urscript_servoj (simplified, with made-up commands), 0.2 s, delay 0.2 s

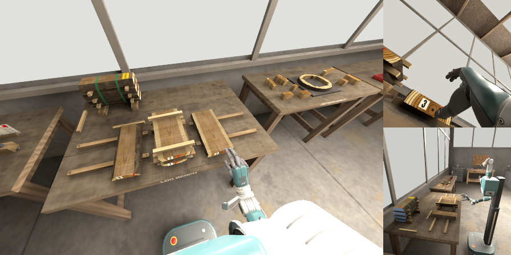R joints -38 13 9 101 9 54 9, 359 -263 82, 99 3 -14, 14 1 99, 85, tips 15 -4 125, 24 97 125, 6 97 126, -10 40 66, -22 39 60. Torso joints 731. Base. Head -15 50. Camera 124 -24 648, 62 -17 -77, -26 -97 0
servoj([-0.6636, 0.2343, 0.1487, 1.7656, 0.1548, 0.9495, 0.1510])
rq_move(28)
set_thumb([0.015, -0.004, 0.125])
set_index([0.024, 0.097, 0.125])
set_middle([0.006, 0.097, 0.126])
set_ring([-0.010, 0.040, 0.066])
set_little([-0.022, 0.039, 0.060])
set_torso([0.731])
set_base([0.000, 0.000, 0.0000])
set_head([-0.2626, 0.8719])

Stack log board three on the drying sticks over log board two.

servoj([-0.5705, 0.2271, 0.1230, 1.6693, 0.1451, 0.9567, 0.1415])
rq_move(29)
set_base([0.000, 0.000, 0.0001])
set_head([-0.2610, 0.8722])
